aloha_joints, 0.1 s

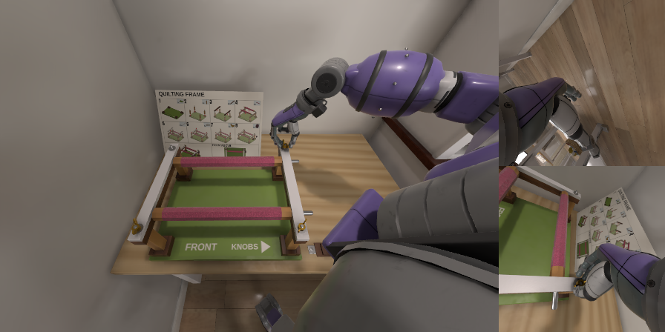R joints 132 99 -113 118 86 -60 -4, 376 -401 958, -18 -8 -98, 91 37 -20, 19, tips 15 30 125, 23 63 125, 6 64 125, -10 40 66. L joints 15 26 -95 32 97 -33 74, -196 246 483, -65 -65 -40, 31 -70 64, 96, tips 15 12 123, 21 -106 124, 4 -106 125, -13 -107 122. Torso joints 445. Base. Head -40 50. Camera 139 -50 1325, 49 -42 -76, -64 -76 0
[0.263, 0.454, -1.661, 0.553, 1.690, -0.573, 1.296, 1.00, 0.015, 0.012, 0.123, 0.021, -0.106, 0.124, 0.004, -0.106, 0.125, -0.013, -0.107, 0.122, 2.298, 1.734, -1.971, 2.052, 1.507, -1.054, -0.069, 0.20, 0.015, 0.030, 0.125, 0.023, 0.063, 0.125, 0.006, 0.064, 0.125, -0.010, 0.040, 0.066, 0.445, 0.000, 0.000, 0.000, -0.700, 0.868]

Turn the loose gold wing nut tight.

[0.265, 0.459, -1.665, 0.562, 1.686, -0.572, 1.303, 1.00, 0.015, 0.012, 0.123, 0.021, -0.106, 0.124, 0.004, -0.106, 0.125, -0.013, -0.107, 0.122, 2.276, 1.739, -1.955, 2.163, 1.221, -1.118, 0.600, 0.18, 0.015, 0.030, 0.124, 0.023, 0.062, 0.125, 0.006, 0.062, 0.125, -0.010, 0.040, 0.066, 0.445, 0.000, 0.000, 0.000, -0.699, 0.868]
